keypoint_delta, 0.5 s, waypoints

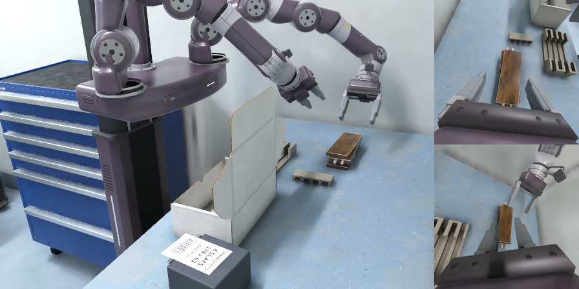R 268 367 1157, 63 61 48, 76 -61 -22, 35. L 418 451 1214, -37 71 -60, -84 1 54, 85. Base. Camera 571, -2 40 92, 100 5 0

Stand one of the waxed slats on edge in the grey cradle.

R500500499 L484562505499500500499501500
